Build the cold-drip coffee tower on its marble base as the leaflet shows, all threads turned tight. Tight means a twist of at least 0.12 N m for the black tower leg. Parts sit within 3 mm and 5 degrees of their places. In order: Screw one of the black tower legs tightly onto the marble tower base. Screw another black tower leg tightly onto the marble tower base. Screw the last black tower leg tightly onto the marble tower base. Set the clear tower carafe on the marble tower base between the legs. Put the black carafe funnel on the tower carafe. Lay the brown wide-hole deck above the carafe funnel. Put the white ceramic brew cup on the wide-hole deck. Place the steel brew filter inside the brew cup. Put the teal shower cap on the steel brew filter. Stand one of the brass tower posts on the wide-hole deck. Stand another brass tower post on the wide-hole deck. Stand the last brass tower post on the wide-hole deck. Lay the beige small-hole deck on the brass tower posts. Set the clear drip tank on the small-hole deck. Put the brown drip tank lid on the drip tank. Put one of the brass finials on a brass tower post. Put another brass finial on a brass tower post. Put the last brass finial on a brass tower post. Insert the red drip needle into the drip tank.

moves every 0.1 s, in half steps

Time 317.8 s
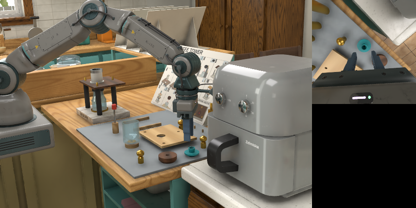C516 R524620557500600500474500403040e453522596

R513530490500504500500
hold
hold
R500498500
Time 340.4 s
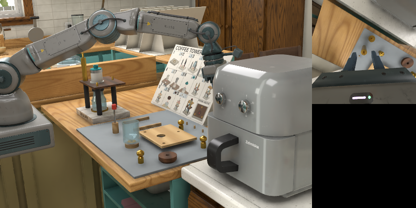C516 R554598585515599492455500411040e458532605

hold
R500522500
R501546501
R501572501
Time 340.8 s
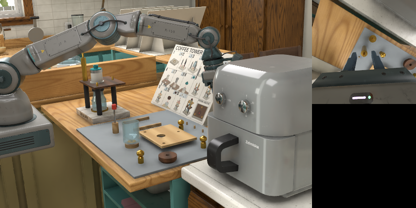C516 R554604585515599492455500411040e459533605

R501578501
R500572500
R500554500
R500530500
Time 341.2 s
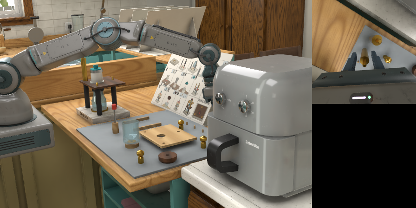C516 R554617585515599492455500411040e460538606

hold
hold
R500498500500500500460
hold
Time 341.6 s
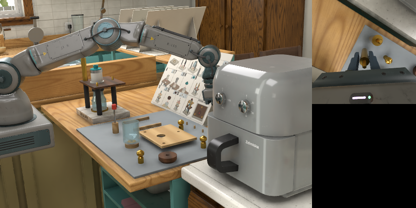C516 R554618585515599492455500411021e461539606

R500500500
hold
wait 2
R500476500
R500452500
